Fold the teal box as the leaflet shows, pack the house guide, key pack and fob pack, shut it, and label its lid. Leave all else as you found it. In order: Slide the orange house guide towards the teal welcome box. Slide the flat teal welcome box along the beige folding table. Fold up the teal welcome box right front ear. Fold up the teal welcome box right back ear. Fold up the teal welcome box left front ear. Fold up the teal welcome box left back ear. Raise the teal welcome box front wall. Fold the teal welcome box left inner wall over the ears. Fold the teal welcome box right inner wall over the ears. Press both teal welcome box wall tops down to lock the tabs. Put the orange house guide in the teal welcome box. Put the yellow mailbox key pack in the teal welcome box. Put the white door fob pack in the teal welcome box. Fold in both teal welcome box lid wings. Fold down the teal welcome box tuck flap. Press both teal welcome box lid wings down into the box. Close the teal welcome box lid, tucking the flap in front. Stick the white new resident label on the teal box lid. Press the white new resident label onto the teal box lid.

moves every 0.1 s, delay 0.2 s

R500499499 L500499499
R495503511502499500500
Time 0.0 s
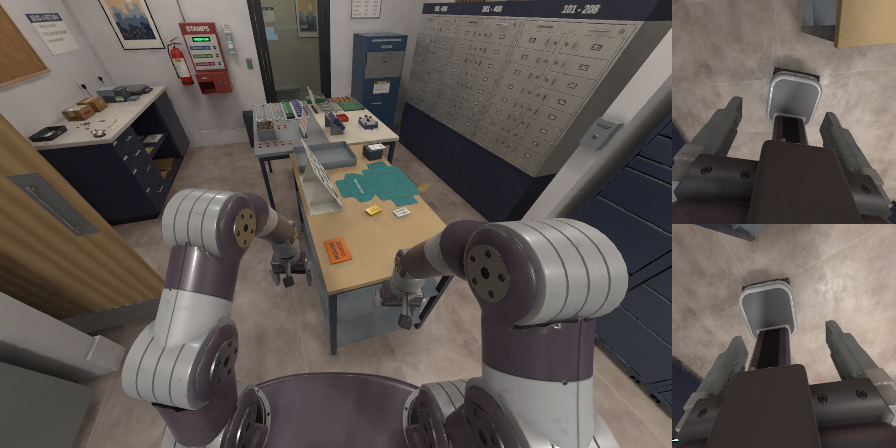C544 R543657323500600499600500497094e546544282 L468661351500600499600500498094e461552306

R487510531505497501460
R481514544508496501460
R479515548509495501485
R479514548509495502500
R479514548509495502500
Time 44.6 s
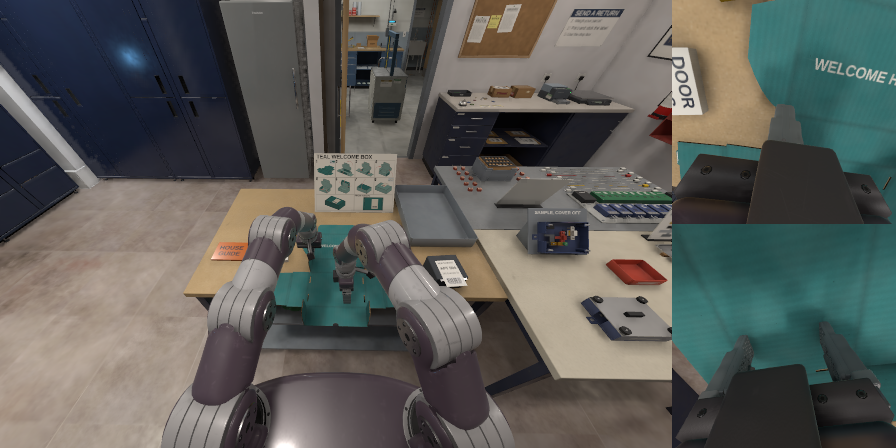C544 R513698363506600499503501600080e524585324 L477689404501598521600500497000e467591338

L500487485
L500485482
L500485477
L500486472
L500490467
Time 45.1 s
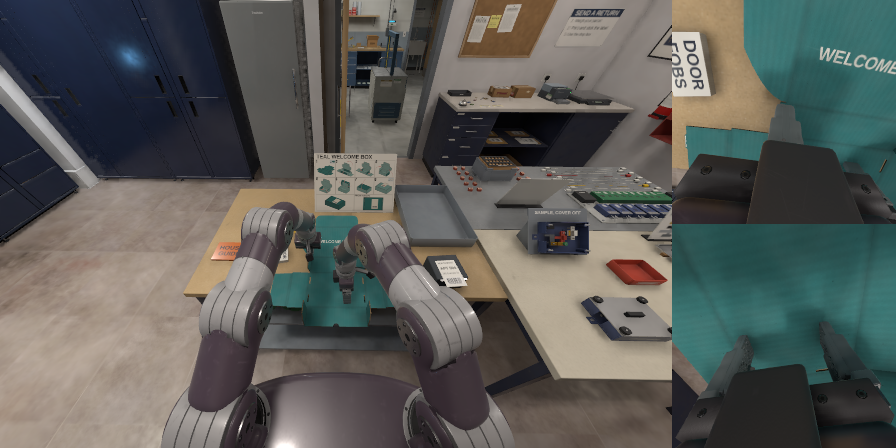C544 R513698363506600499503500600080e524584324 L477683398501598522600500497000e467583334

L500494465
L500500466
L500501471
L500485485
L500469496499503501500
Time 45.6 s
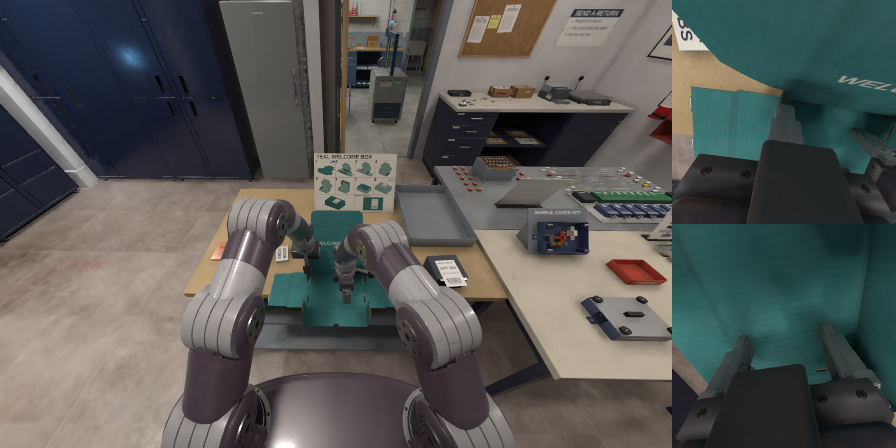C544 R513698363506600499503501600080e524585325 L476680382501598522600500497000e467571327

L499474484501517505500
L499490462502532510500
L499500449503540512500
L501502447503541512500
L511505448503541512500e508490471
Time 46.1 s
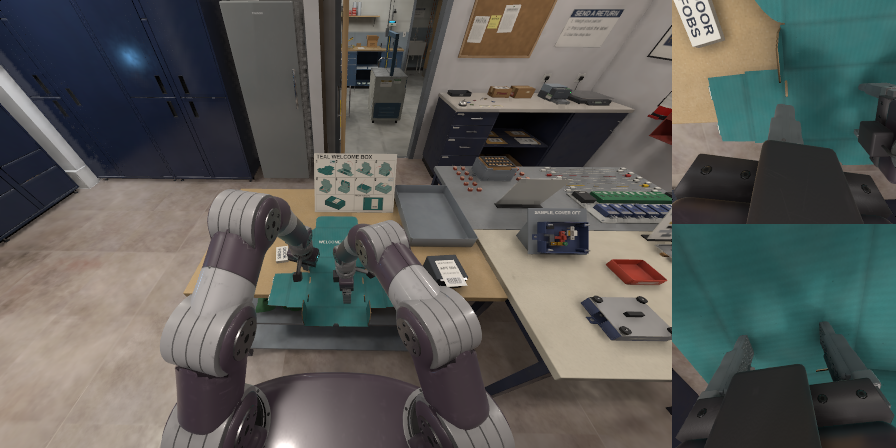C544 R513698363506600499503501600080e524585325 L475671370499597524594509467000e467560318

L521508450503541512500
L527510450502542512500
Re498501504 L527513453502542512540e506505476
L522531467503541512540
L518551484503539511540
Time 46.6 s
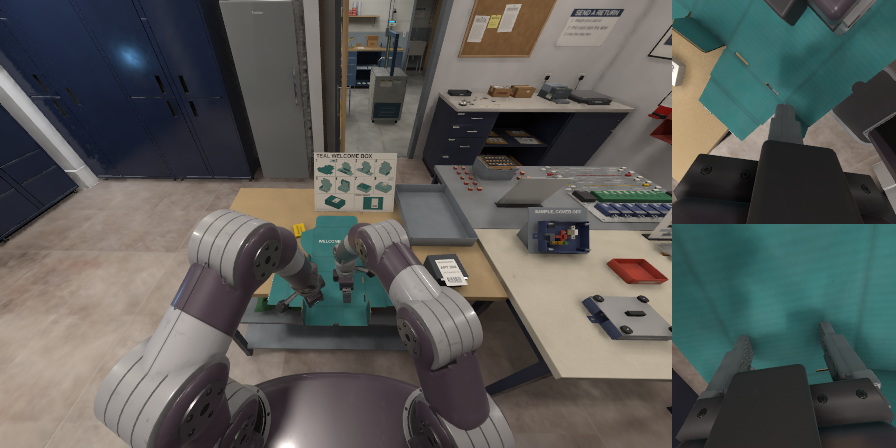C544 R513697363506600499503501600080e524584325 L483673344499595531542529414000e470556300

L510559501501525507540
L503553512500510502540
Re499504502 L501533515500502500525e496538502
L501510513e495516500
Re499504501 L501492508e498496501
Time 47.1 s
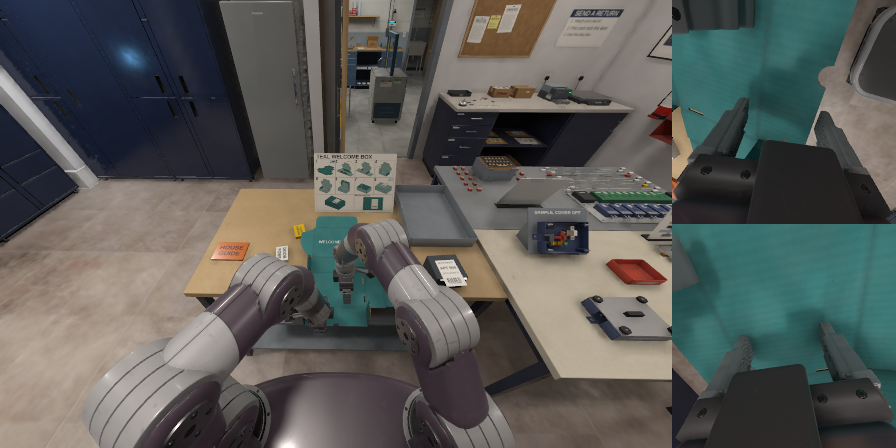C544 R513697363506600499503501600080e524584325 L488699340501594533496533406093e475578299

Re499504500 L501483505e499485502
L501480506
L501478510
L501478515497500500500
L502480519493500500500
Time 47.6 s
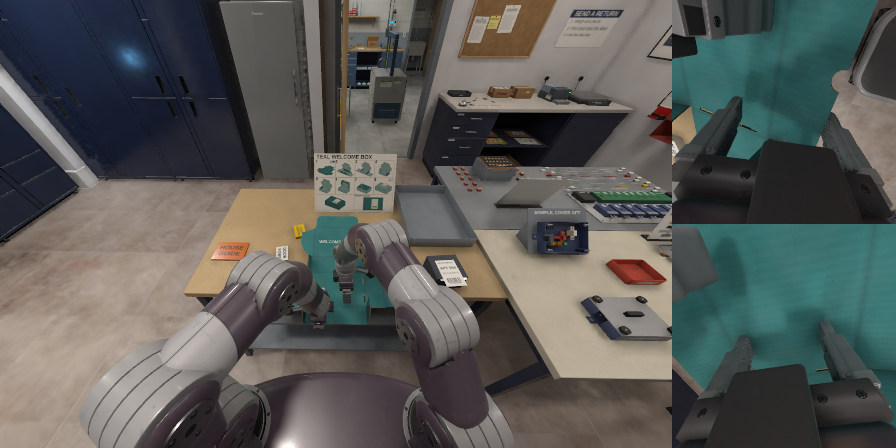C544 R513698363506600499503500600080e524584326 L488694344501594533496533406094e474577299

L503487516491499500500
R502506497 L503495511492499499500
L502498506495499499500
hold
Le499502499
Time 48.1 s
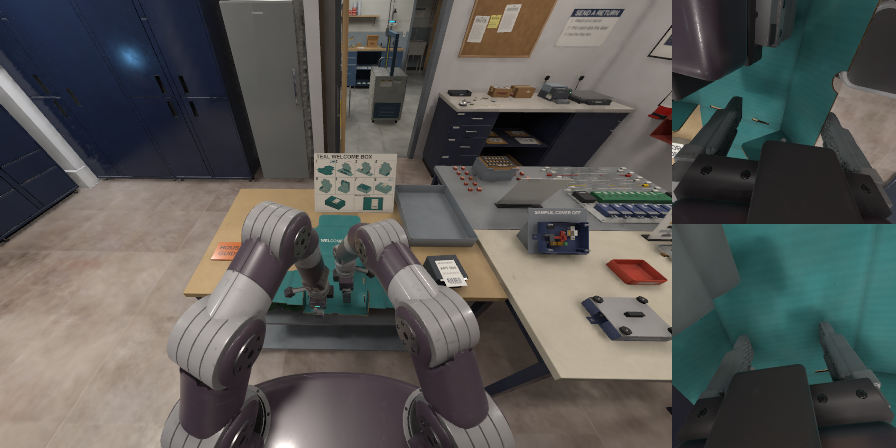C544 R513698363506600499504500600080e524584325 L488687348501598519496519402094e478565315

hold
hold
hold
hold
hold
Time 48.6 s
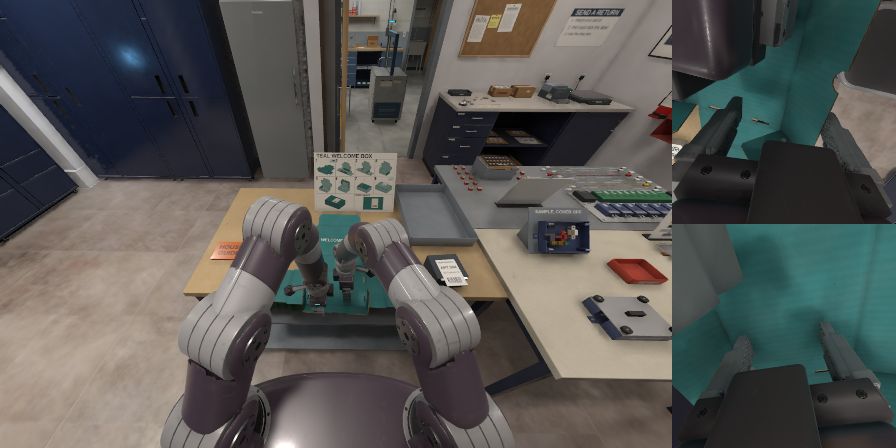C544 R513697363506600499504500600080e524584325 L488686348501598519496519402094e479564317

L501499504498500500472e499501503
L500498505491500501500e496504504
L502498504486499500461
L504499499486500499500
L504499499491500498475
L501500496
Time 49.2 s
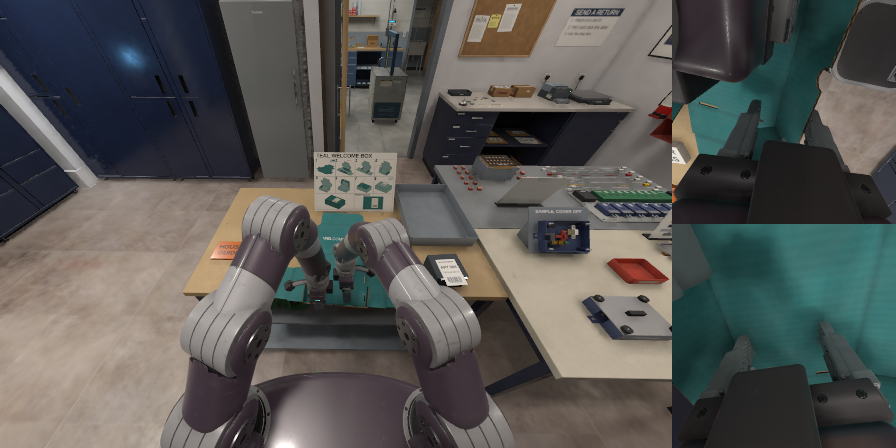C544 R513696364506600499504500600079e524583325 L488685349499600508496508400037e477564319

L501500497499499500488
L501500498
L500501496499499500500
L499501497
hold
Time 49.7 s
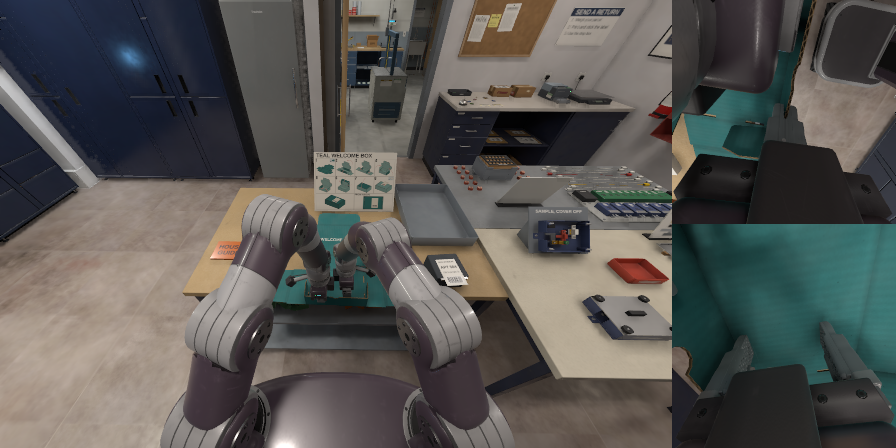C544 R513696363506600499503501600081e524583325 L489685348500600501496501400003e477565320

hold
R501489499 L500500498
R502472501501500499500 L501499499
R508461515503500500500
R514461528504500501500
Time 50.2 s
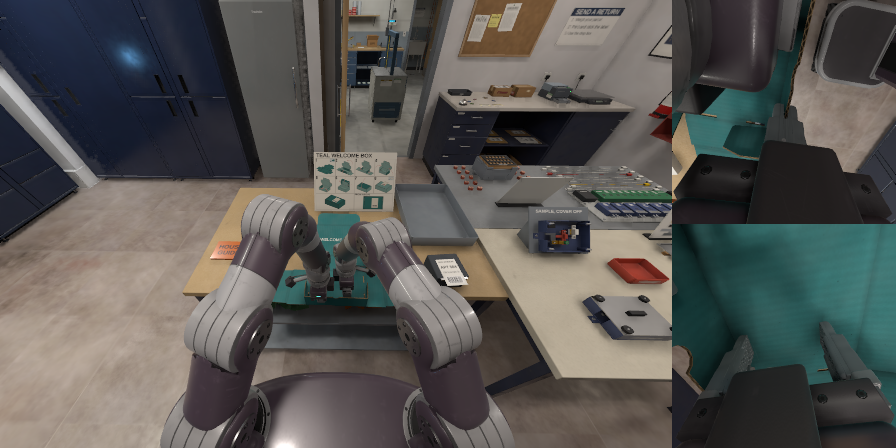C544 R513695362506600499503501600080e524582324 L489685348501600501496501400003e477564319

R517463537505501502500
R519467537505501502514
R521477531505500502500
R523488523505500502500
R524494520505501502500
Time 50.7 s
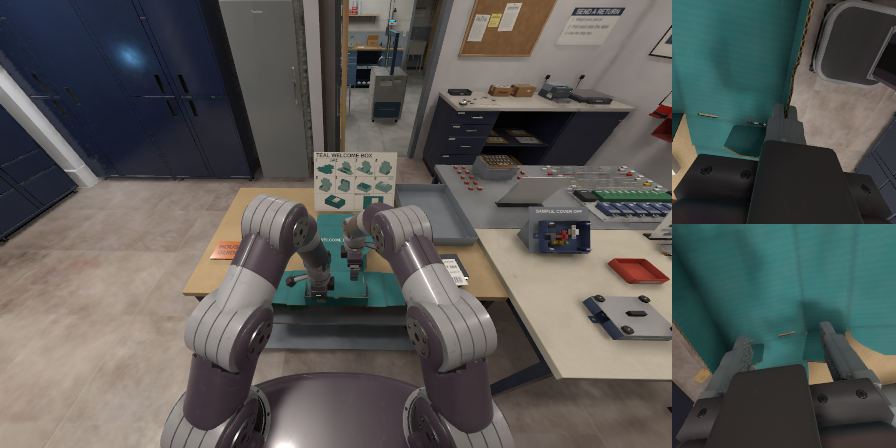C544 R519677375504600505504495600081e531573322 L489684348500600500497500400003e477564319

R523499518505501502500
R514521510
R505540499
R500528487498500500500
R498504479495500500500
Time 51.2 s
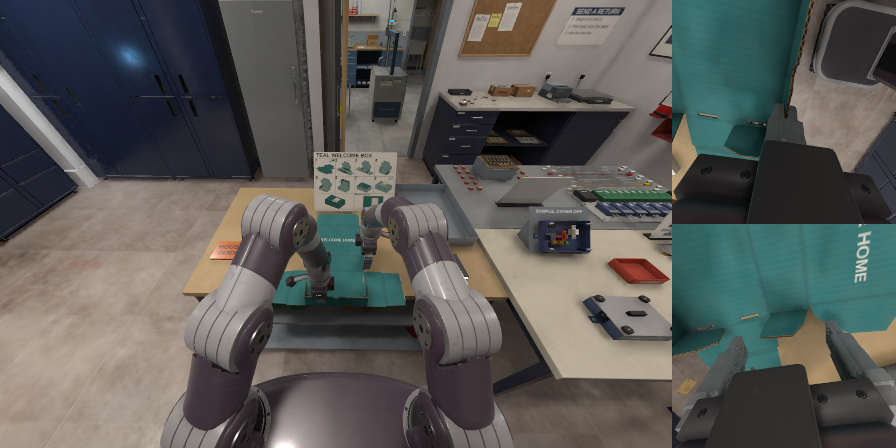C544 R531674387500599513505487599094e539575325 L489685348500600500497500400003e477564319

R498489475492500500500
R499487474490500500500
R499492475492500500500
R499497476
R499501476
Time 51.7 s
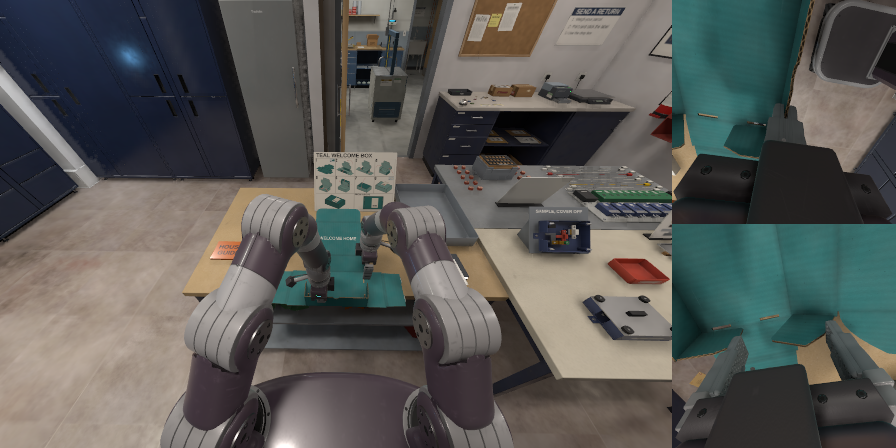C544 R531679378500600504505496600094e538575325 L489685347500600500496500400003e477564319

R499504476
R499506480
R499509485498500500492
R500513491
R500517495497500500466
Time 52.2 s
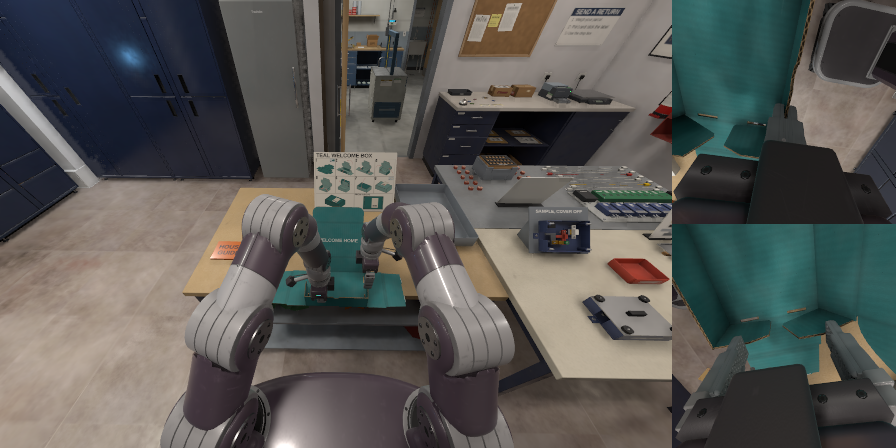C544 R531678368500600502505498600094e538570320 L489685348500600500496500400003e477565319

R500517496
hold
hold
L500499500501501501519
hold
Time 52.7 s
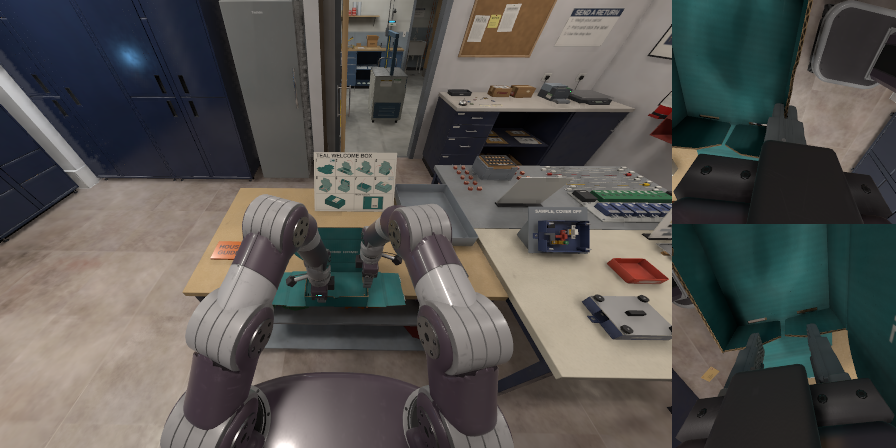C544 R531681366500600500505500600052e538571322 L489685348501600499498499400003e477565320

L500500500
hold
L500497500
L500481501
L497467501499498499500
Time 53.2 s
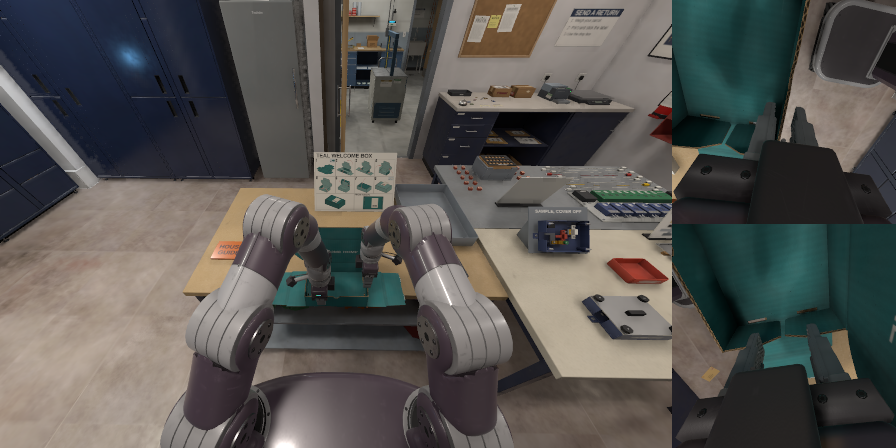C544 R531681366500600500505500600052e538571322 L489685348500600500497500400022e477565320

L481473504496488496500
L465487508493477492500
L456495510491472490500
L454497510491471490500
L456502508491471490500
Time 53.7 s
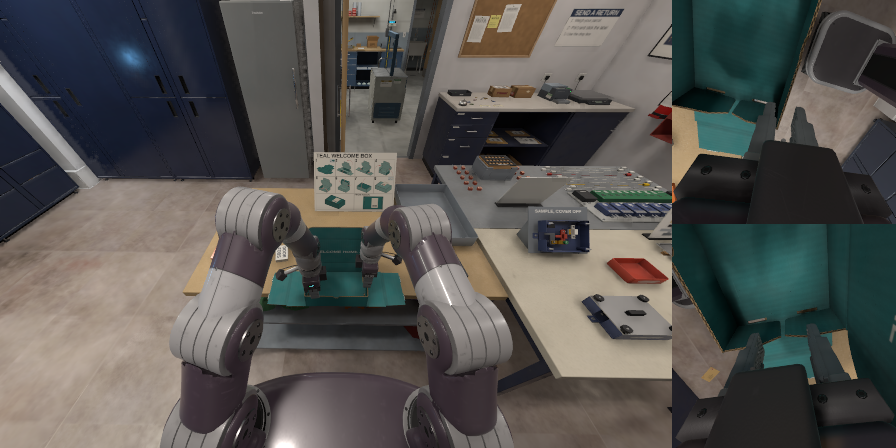C544 R530681366500600500505500600052e538571322 L482674350506600496513495401022e468558317

L458508505492470490500
L459511504492470491500
L459511504491471491500
L459511504491471490500
L460513504492471490500
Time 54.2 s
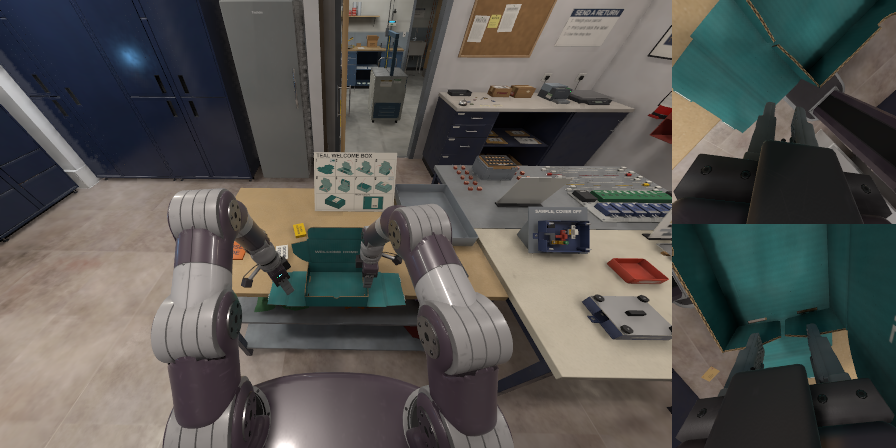C544 R531681366500600500505500600052e538571322 L461676353527596490556475421022e446563323

L463520504492471491500
L467527505491471491478
L469531505491470491500
L472530504492472491500
L483519503496483495500
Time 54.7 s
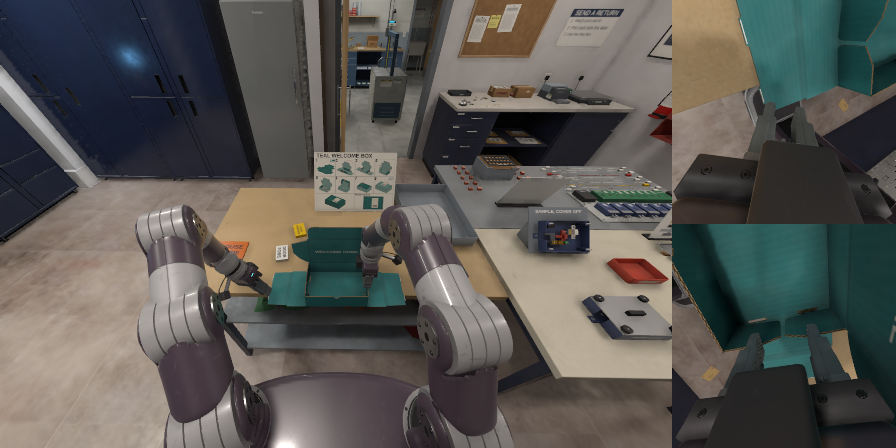C544 R531681366500600500505500600052e538571322 L441684356549587495581453465022e425577326

L495507501499494499500
L501500501
hold
hold
hold
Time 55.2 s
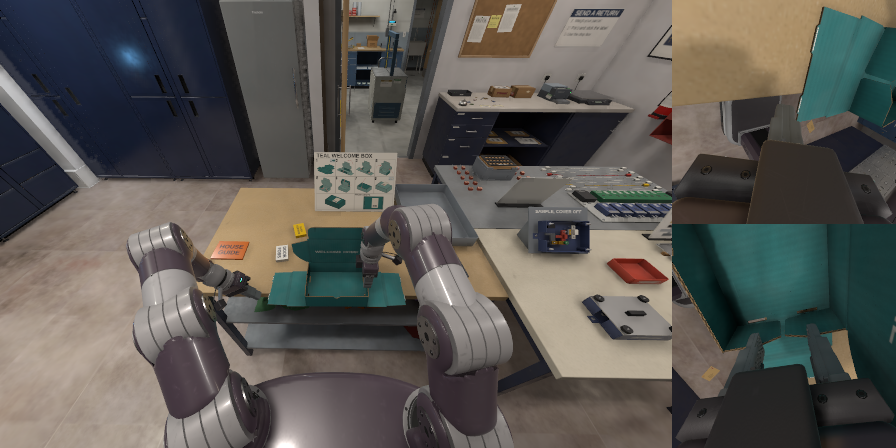C544 R531681366500600500505500600052e538571322 L431694357558581504582442496000e415586326

hold
hold
hold
L501500501
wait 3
L515518496498499500500
L527534492497499500500
L526527493
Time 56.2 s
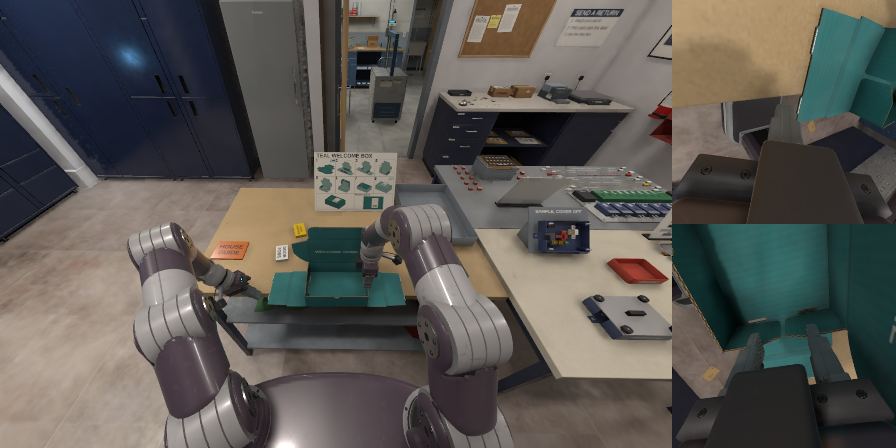C544 R531681366500600500505500600052e538571322 L431694358557582504582443496000e415586326

L517507497499499500500
L509490500
L506479501
L509468500
L514460500
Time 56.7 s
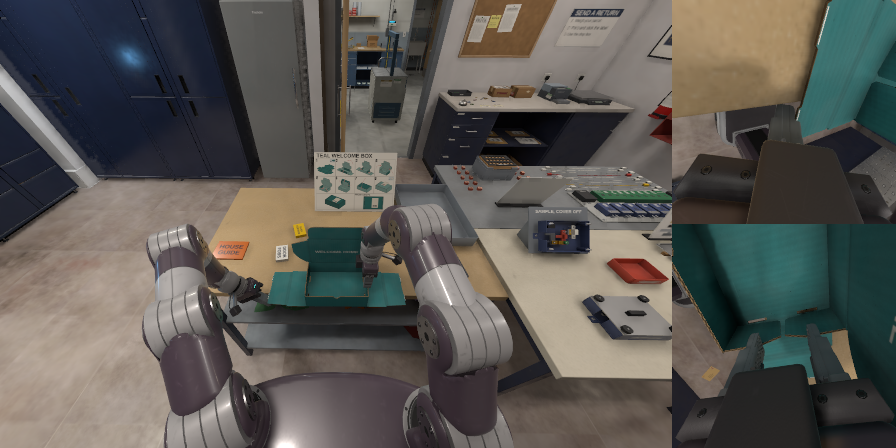C544 R531681366500600500505500600052e538571322 L441701355557582503582443499000e420591330

L522456501
L529456501
L535460502
L539466502
L542475502
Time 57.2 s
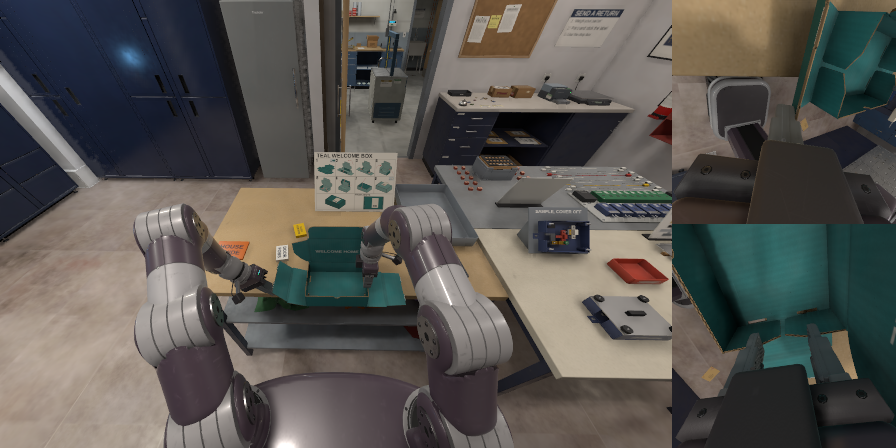C544 R531681366500600500505500600053e539571322 L449682355557582503582443499000e428573325

L543484502
L539493501
L537499501
L533503500
L529507499500500499520
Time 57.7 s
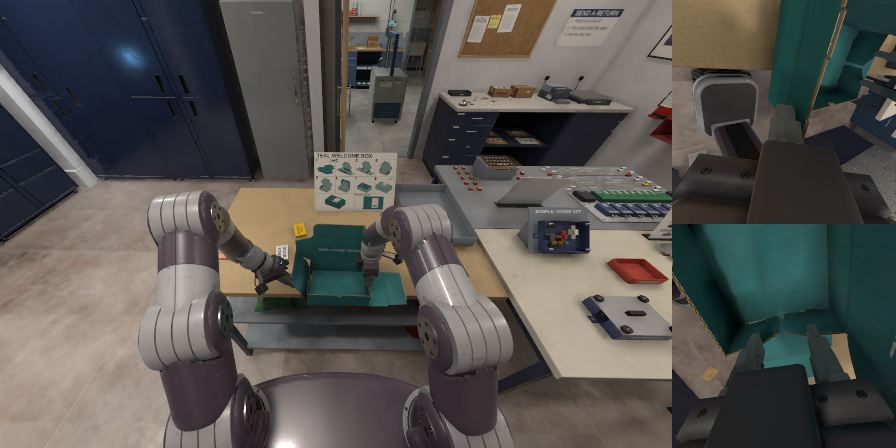C544 R531681367501600500505500600052e539571322 L469670356557582503582443499000e442563321

L521512499500501502500
L512516500500501505529
L501516501500500509500
L498516501500500511508
L499515500500500512500
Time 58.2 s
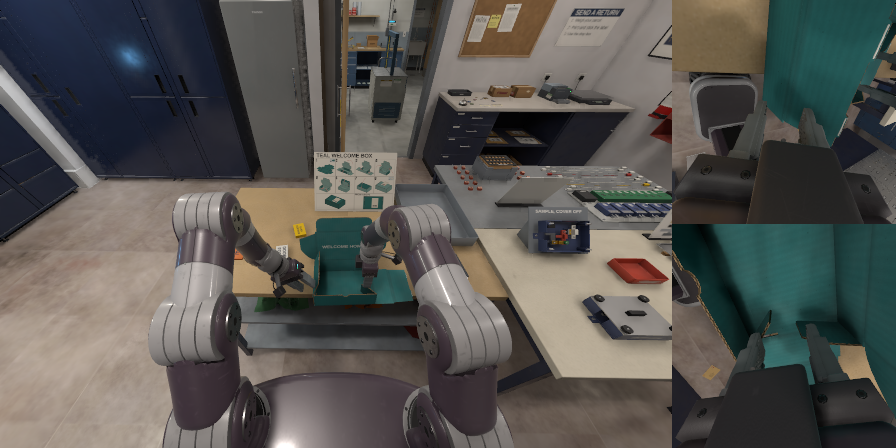C544 R531681366500600499505501600051e538571322 L478675355553585503585447498040e449564323

L500514500500500513500
L504515499499500516500
L508517499499500519497
L506523499500500520500
L504533500500500519500
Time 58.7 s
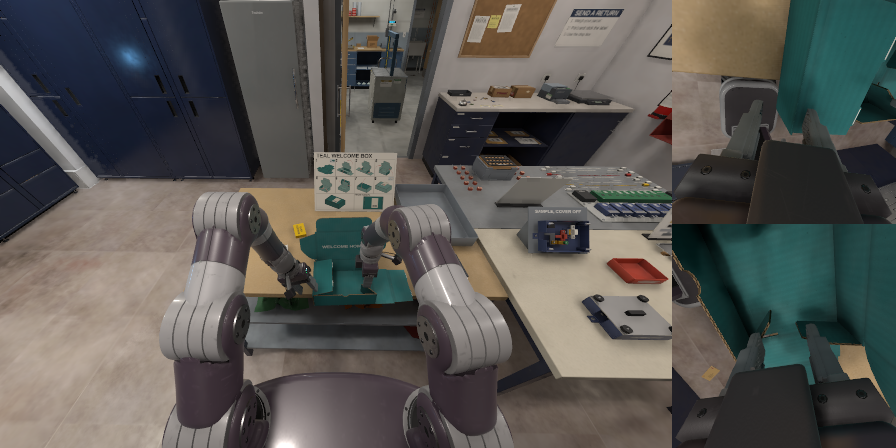C544 R531681366500600500505500600051e538572322 L478681356535594503594465498049e456564324

R501502504 L501502504499500500500
hold
hold
R501502499500500500500
hold
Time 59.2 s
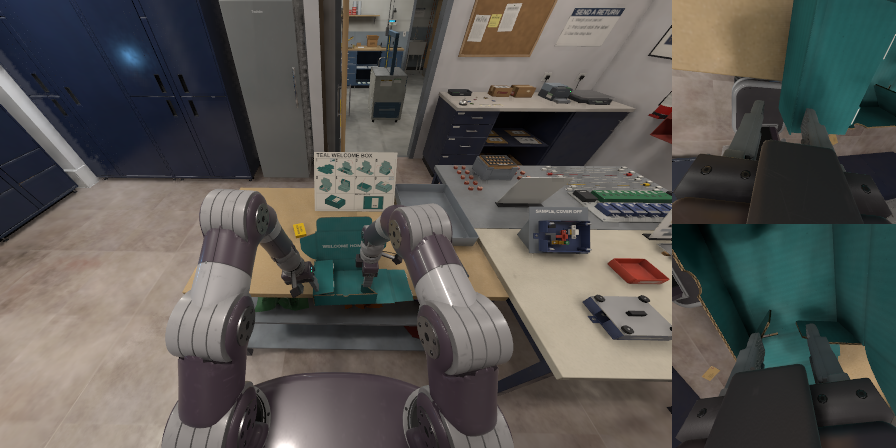C544 R531681366500600499505501600051e538571321 L479680355526597502597474498046e461563322

R500502499500500500460
R500499499500500500460
R498494499500500500496
R486498505500497500500
R472508511501493501500
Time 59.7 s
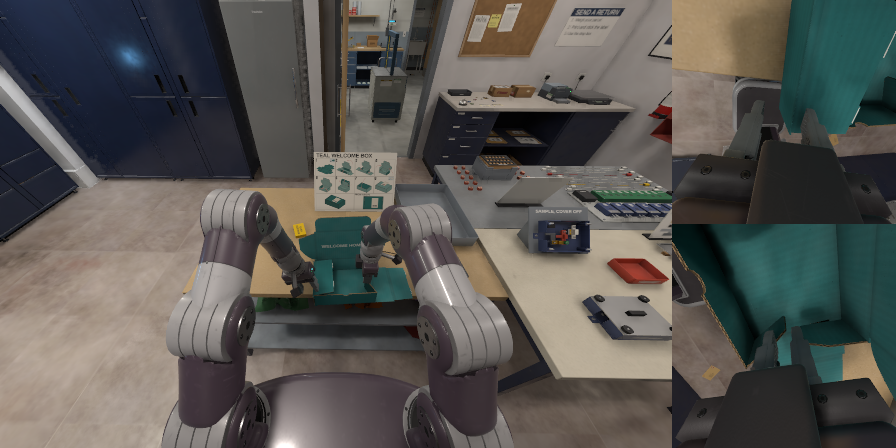C544 R531681366500600499505501600033e538571321 L479680355525597502597475498046e460563322

R473526512501494501500
R484541508
R494541503500499500500
R499530501
R501517499
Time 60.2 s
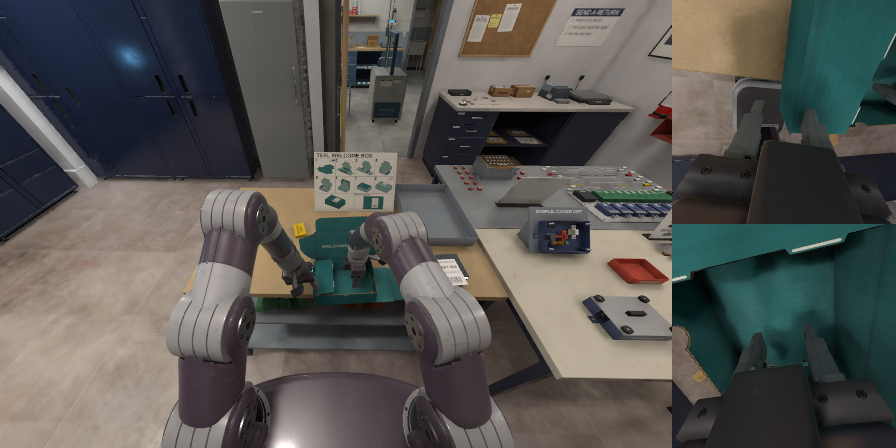C544 R521692370500600500498500600046e532580326 L479680355525597502597475498046e461563322

hold
hold
L507501499501496499500
L514499500502493497500
L519501501501494497500
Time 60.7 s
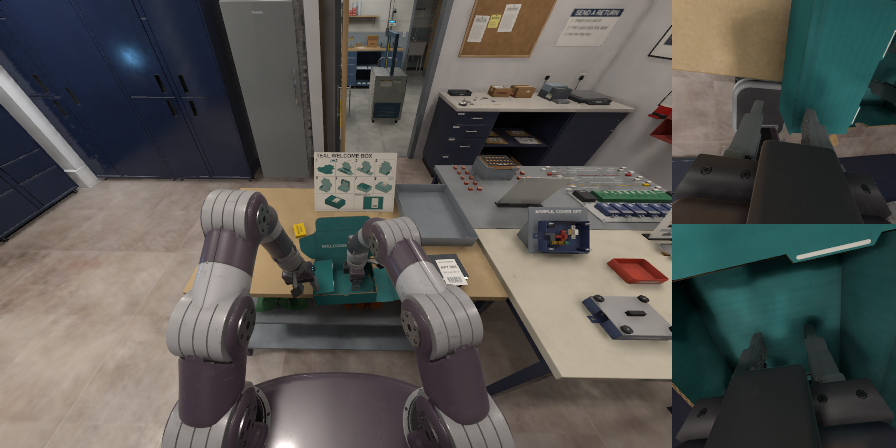C544 R521696371500600500497500600046e531586329 L479680356525597502597475498046e461563323

L518505501500498498503
L515512501500500502500
L510519501500500507500
L505525501499499512500
L502529500499499516500
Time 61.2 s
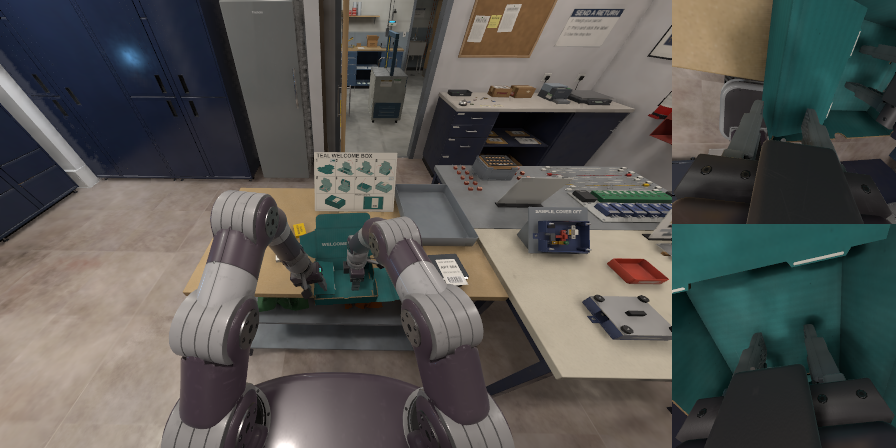C544 R521696371500600500497500600046e532585329 L486681356527596505596472504047e465564323

L501529500499500517497
L498528499500500517493
L495525500500500512500
R499501501 L499501502499500499500
hold
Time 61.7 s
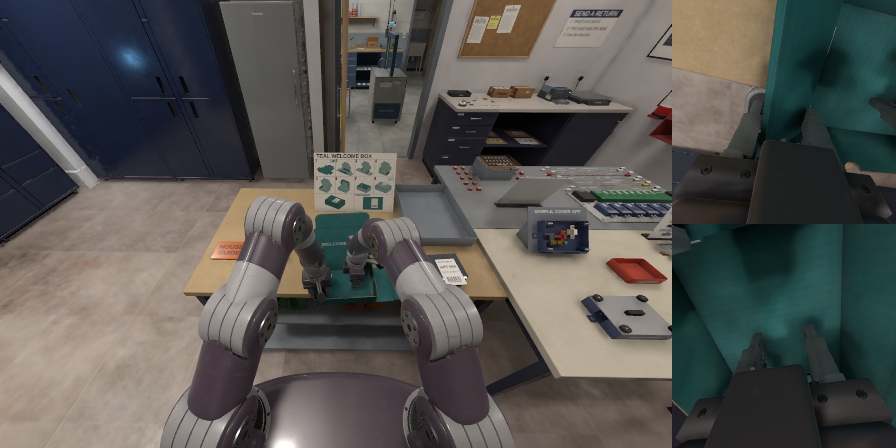C543 R521696372500600501497499600046e531586330 L487689357505600505600494505048e475570327

hold
L499501499
hold
hold
R501477497501499501514
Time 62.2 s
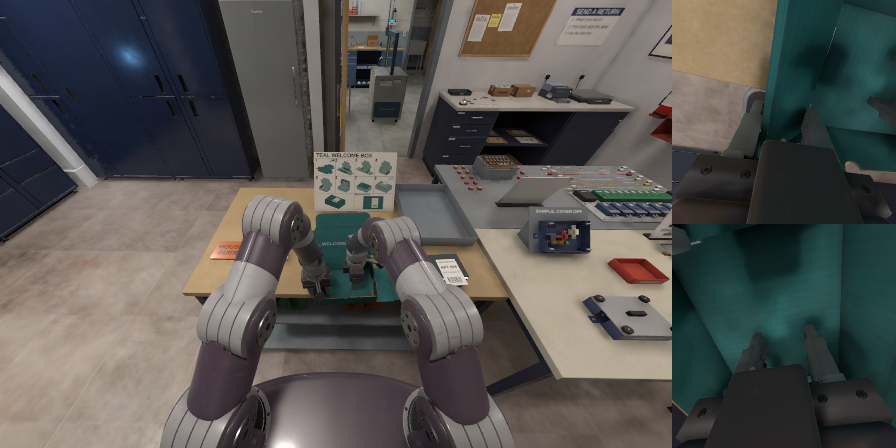C544 R520696371500600500497500600046e531585328 L487689356507600504600493504047e474569325

R504455496501499501540
R513446495
R523453493
R534471495
R539492498
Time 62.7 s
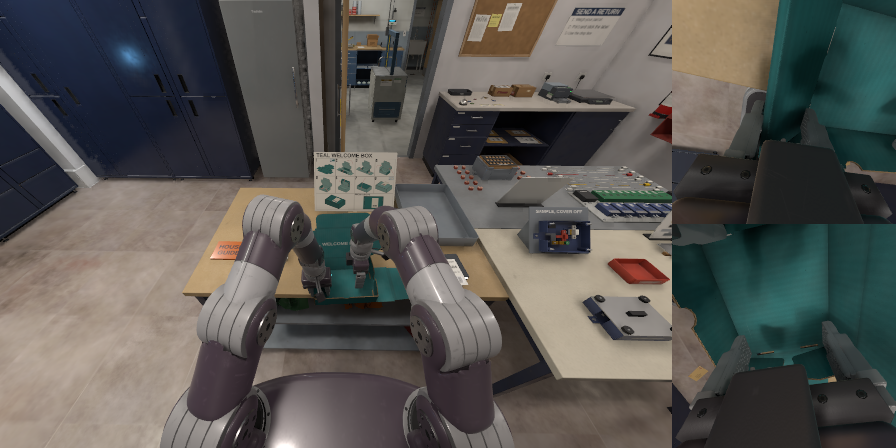C544 R524679369499600501496499600086e534574323 L488689356506600504600493505046e474569325

R530507499
R515513500500500499497
R504512500
R500508499
R500506498
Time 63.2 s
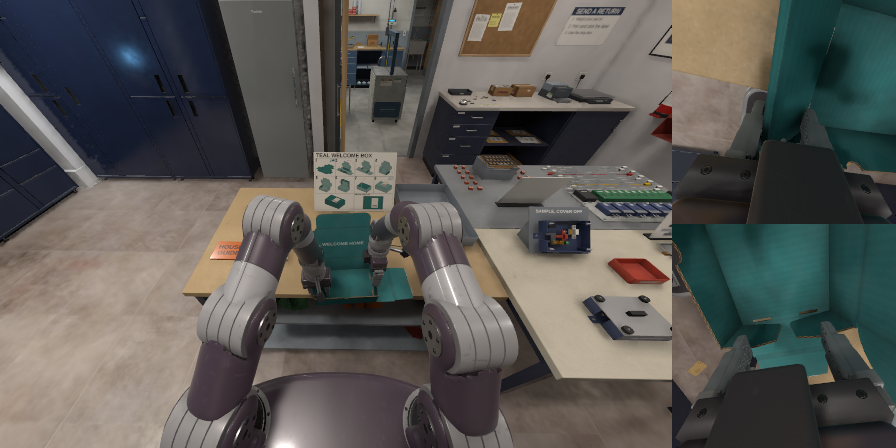C544 R537679369499600501496499600083e541570321 L487689356506600504600494505045e474569325

R500508498500500500487
R500511498
R500513498500500500486
R500513498
L500500500500500500497
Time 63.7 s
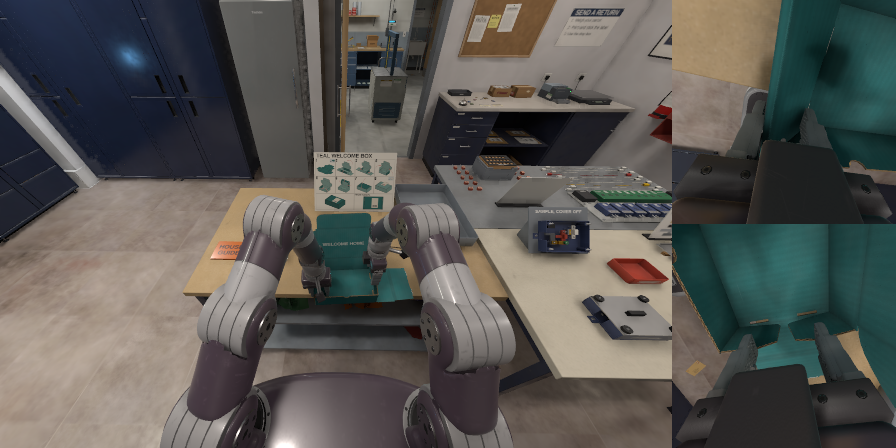C544 R537680370500600502496498600056e542571323 L487689357506600504600494505043e474569326

L500500500500500500509
hold
hold
hold
hold
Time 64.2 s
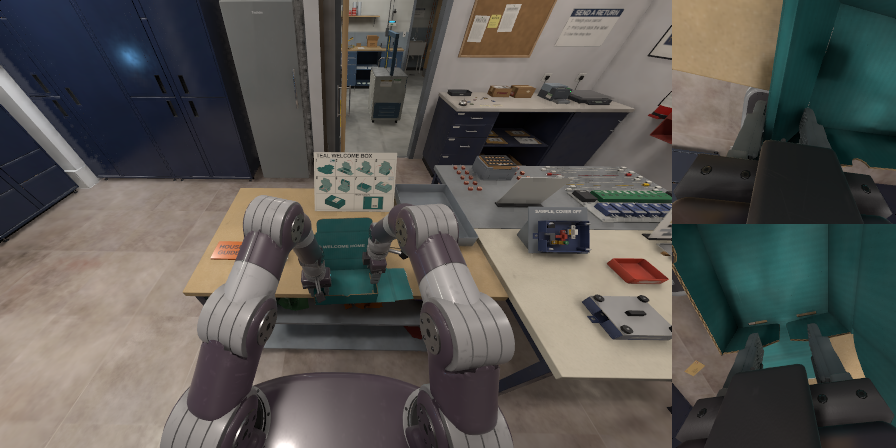C544 R537681370501600502496498600054e541572323 L487689357506600504600494504042e474569326

R500500500500500500500
hold
hold
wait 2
R500504498499500501497
R500507497498501501494 L500500499
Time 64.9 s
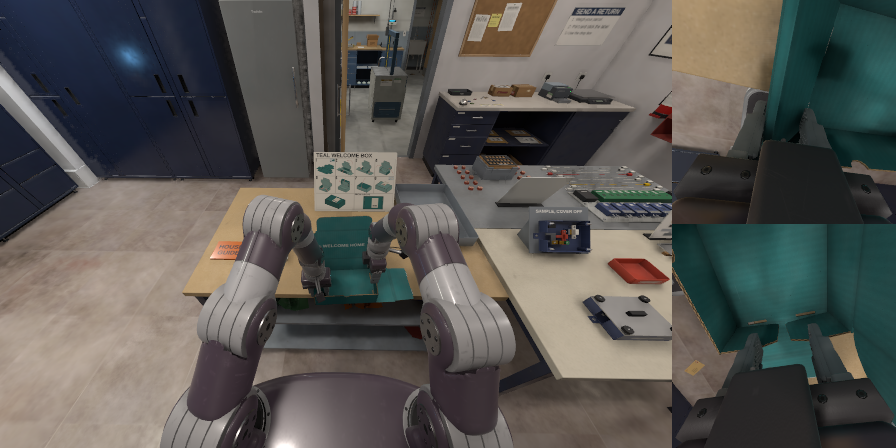C544 R537680370501600502496498600056e541571322 L487689356506600504600494505042e474569325

R501509496 L498505499500501503500
R501510496 L497510500500501506500
L497511501500501505500
R500510496 L497509500500501502490
L495504500500500501500
